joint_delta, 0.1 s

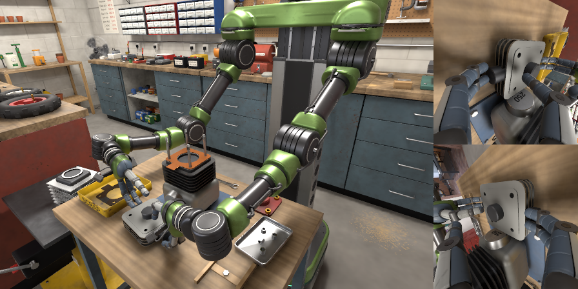R joints 15 38 64 85 -98 101, 697 -178 73, 11 68 -72, -11 -72 -69, 109, tips 0 -86 141, 12 40 145, -12 40 145. L joints -6 54 29 83 -90 83, 717 -54 47, -8 -67 -73, -10 -73 68, 57, tips 0 37 146, 12 -38 152, -12 -37 149. Torso joints 444. Base. Camera 1027 394 549, -71 -56 -44, -61 79 -4

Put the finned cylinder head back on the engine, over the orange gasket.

R500499498502500498484t500501500i500495503m500493503 L489486545503506532488t500500500i500509500m500510499
